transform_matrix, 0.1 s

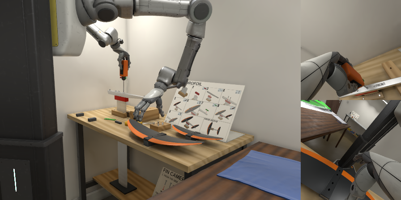R 241 -406 113, -2 2 -100, -77 64 3, 104, tips 6 -29 124, 25 130 123, 6 131 123, -11 131 119. L 706 -151 334, -3 0 -100, -90 44 2, 36, tips 14 -24 134, 26 -76 135, 7 -76 135, -11 -68 131. Base. Camera -829 -554 391, 97 14 -17, 15 -99 0
right matrix: -0.642 -0.767 -0.024 0.241 -0.767 0.641 0.023 -0.406 -0.002 0.033 -0.999 0.113; gripper: 0.104; thumb: 0.006 -0.029 0.124; index: 0.025 0.130 0.123; middle: 0.006 0.131 0.123; ring: -0.011 0.131 0.119
left matrix: -0.435 -0.900 -0.025 0.706 -0.900 0.435 0.005 -0.151 0.007 0.025 -1.000 0.334; gripper: 0.036; thumb: 0.014 -0.024 0.134; index: 0.026 -0.076 0.135; middle: 0.007 -0.076 0.135; ring: -0.011 -0.068 0.131
base: 0.000 0.000 0.000

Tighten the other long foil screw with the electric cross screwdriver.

right matrix: -0.642 -0.767 -0.024 0.241 -0.767 0.641 0.023 -0.406 -0.002 0.033 -0.999 0.112; index: 0.025 0.131 0.123; middle: 0.007 0.131 0.123; ring: -0.011 0.131 0.120
left matrix: -0.427 -0.904 -0.026 0.705 -0.904 0.427 0.005 -0.150 0.006 0.026 -1.000 0.335; gripper: 0.021; thumb: 0.018 -0.061 0.121; index: 0.023 -0.055 0.129; middle: 0.006 -0.063 0.131; ring: -0.011 -0.067 0.131
